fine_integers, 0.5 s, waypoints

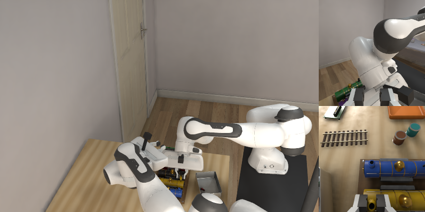R 428 91 81, -9 76 -65, 99 10 -1, 11. L 523 111 261, -53 -85 1, -85 53 0, 20. Camera 169 1212 1248, 25 -79 -56, -96 -30 -2
42767,9120,8083,-16059,-17751,-7279,1062,52261,11091,26125,7794,-14154,7895,1989

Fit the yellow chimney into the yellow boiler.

42770,9366,7040,-16052,-17746,-7312,0,52261,11097,26125,7796,-14153,7897,1989
